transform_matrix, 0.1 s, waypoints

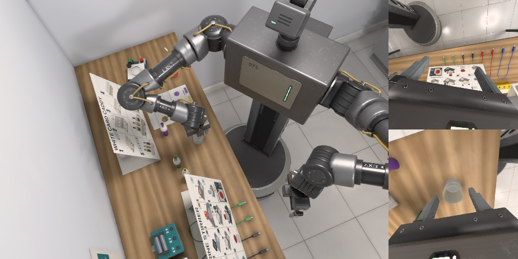R 294 -205 68, 0 0 -100, -84 55 0, 72. L 399 261 327, 0 0 -100, 83 55 0, 110. Base. Camera 719 159 1338, -31 -28 -91, -57 82 -6
right matrix: -0.549 -0.836 -0.003 0.294 -0.836 0.549 -0.001 -0.205 0.002 0.002 -1.000 0.068; gripper: 0.072
left matrix: -0.552 0.834 -0.001 0.399 0.834 0.552 0.003 0.261 0.003 0.001 -1.000 0.327; gripper: 0.110
base: 0.000 0.000 0.000

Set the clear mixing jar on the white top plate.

right matrix: -0.555 -0.832 -0.002 0.293 -0.832 0.555 -0.006 -0.206 0.006 -0.002 -1.000 0.048
left matrix: -0.560 0.828 0.000 0.400 0.828 0.560 0.003 0.260 0.002 0.002 -1.000 0.327
